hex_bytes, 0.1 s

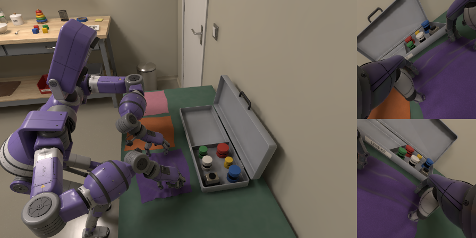R -34 781 517, 4 100 1, 98 -4 18, 56, tips 15 12 125, 24 83 125, 6 82 125, -10 40 67. L -99 782 689, 5 100 1, -98 5 -17, 57, tips 15 -10 124, 24 -82 125, 6 -82 126, -10 -40 66. Base. Camera 1613, 0 64 77, 100 0 0

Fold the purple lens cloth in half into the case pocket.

7FF8028208008008007A68008008008008008008007EA80180080080080080182080080080074F8008138018008008007FF811801800800800800800800
